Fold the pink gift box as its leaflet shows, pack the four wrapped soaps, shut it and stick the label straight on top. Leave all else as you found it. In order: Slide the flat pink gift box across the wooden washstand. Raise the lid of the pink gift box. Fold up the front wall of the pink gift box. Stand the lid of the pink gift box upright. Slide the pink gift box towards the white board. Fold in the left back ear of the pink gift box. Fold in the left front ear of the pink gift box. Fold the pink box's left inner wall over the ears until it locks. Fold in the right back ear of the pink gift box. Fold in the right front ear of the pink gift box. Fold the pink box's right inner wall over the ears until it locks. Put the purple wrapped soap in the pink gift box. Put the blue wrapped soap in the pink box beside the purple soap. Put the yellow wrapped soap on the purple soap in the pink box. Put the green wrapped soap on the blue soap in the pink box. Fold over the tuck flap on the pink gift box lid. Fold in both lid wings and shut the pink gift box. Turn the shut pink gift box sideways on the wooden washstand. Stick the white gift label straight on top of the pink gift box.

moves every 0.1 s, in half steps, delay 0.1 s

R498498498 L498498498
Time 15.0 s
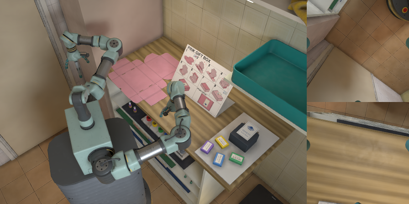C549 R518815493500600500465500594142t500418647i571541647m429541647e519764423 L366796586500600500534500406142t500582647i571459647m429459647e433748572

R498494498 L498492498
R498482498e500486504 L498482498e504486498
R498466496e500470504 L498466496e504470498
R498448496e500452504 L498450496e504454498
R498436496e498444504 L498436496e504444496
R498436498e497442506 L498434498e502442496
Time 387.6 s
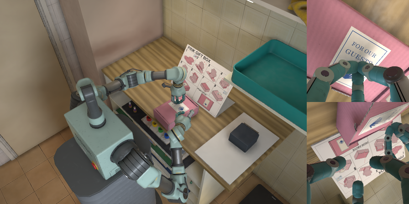C549 R537813493535538585471418549040t500472646i524514647m476514646e514825381 L525822526500600500488500599000t500506646i505497646m495497646e456775532

L498536500
L496524502
Lt500482488i476514481m525514480
Lt500479486i473516478m528516477
hold
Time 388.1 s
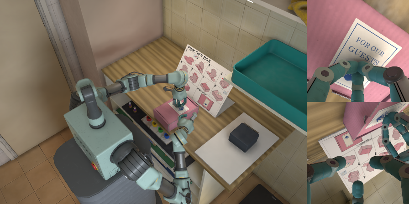C549 R539812488535538585471418549040t500472646i524514647m476514646e516823377 L526827524501600500488500599000t500506646i506497646m495497646e457778530

hold
L496508500
L496488500
L499468494
L517462469
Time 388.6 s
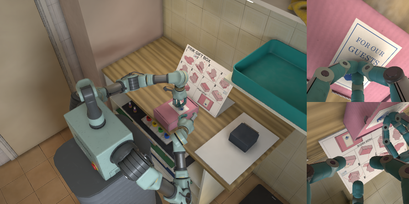C549 R539812489535538585472418549040t500472646i524514647m476514646e516824377 L526826524500600500488500599000t500506646i506497646m495497646e457778530

L534468443
R496496496 L532498443
L517522465
L503536490
L498536500
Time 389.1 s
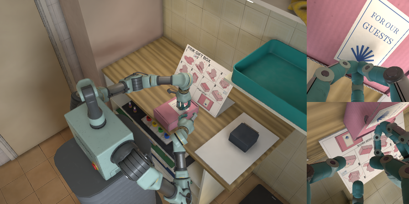C549 R539812488535538585472417549040t500472646i524514647m476514646e516824377 L531825516500600500488500599000t500506646i506497646m495497647e462775526

L498522502t500482489i476514481m525514480
Lt500488493i483510488m517510488
Lt500482488i476514480m524514480
Lt500480486i473515478m527516477
L496512502t500479486
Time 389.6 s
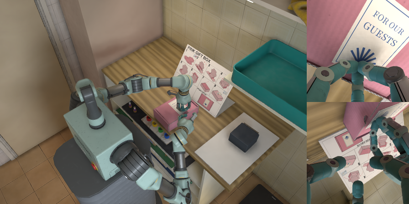C549 R539812488535538585471418549040t500472646i524514647m476514646e516823377 L532827516501600500488500599000t500506646i506497646m496497646e462778525

L496508502t500479487m527516478
L496488502t500489492i483509486m517510486
L493464505t500507499i502498497m497498497
L480436520t500518500i517490500m482490500
L464418537t500516501i518489502m481489501
L442428557t500515502e457464554
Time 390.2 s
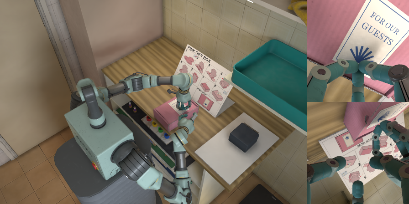C549 R540812489535538585472418549040t500472646i524514647m476514646e516824377 L531823517500600500488500599006t500513645i509495644m491495644e462775527

L429448574i507495501e442478557
L422464583e432488556
L421470587
L421472587
L424472585
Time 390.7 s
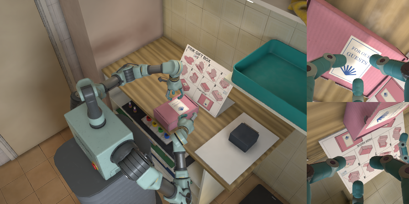C549 R539812489535538585471418549040t500472646i524514647m476514646e516823377 L517812532501600500488500599040t500528647i524486647m476486646e449769539

L430474576
L444478559
L465486535
hold
L496496502
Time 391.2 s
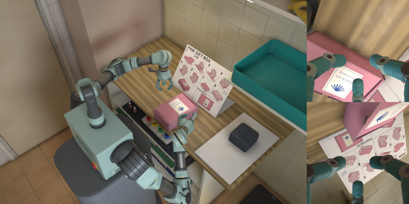C549 R539812489535538585471418549040t500472646i524514647m476514646e516823377 L504807547501600500488500599040t500528647i524486647m476486646e435765547

hold
hold
hold
hold
hold
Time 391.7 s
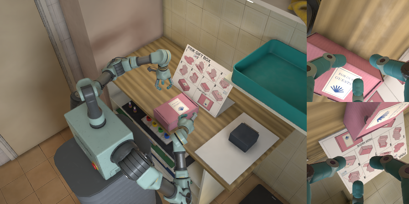C549 R539812489535538585471418549040t500472646i524514647m476514646e516823377 L503807548500600500488500599040t500528647i524486647m476486646e435765548

R498496498
hold
hold
R498498498
hold
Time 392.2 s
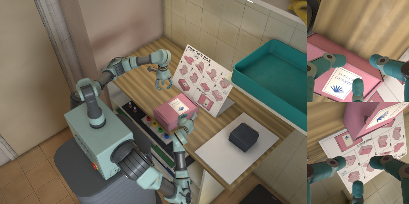C549 R539812489535538585471418549040t500472646i524514647m476514646e516823377 L503807548500600500488500599040t500528647i524486647m476486646e435765548

hold
hold
hold
hold
hold
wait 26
done
